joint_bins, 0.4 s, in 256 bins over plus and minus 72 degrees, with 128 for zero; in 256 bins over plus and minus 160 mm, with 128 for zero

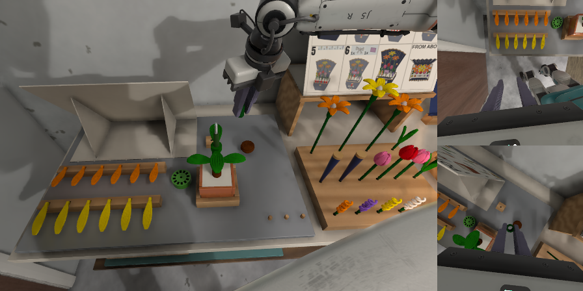R joints 112 51 -112 105 -90 72 49, 521 -245 978, 27 2 -96, 8 -100 0, 19. L joints 159 62 -135 121 -57 93 38, 335 300 1103, 0 0 -100, -17 -99 0, 38. Torso joints 367. Base. Head -22 49. Camera 142 -29 1333, 61 -24 -76, -37 -93 0

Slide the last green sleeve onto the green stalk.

143 120 138 142 142 142 148 0 128 128 128 128 128 128 128 75 129 128 128 128 128 128
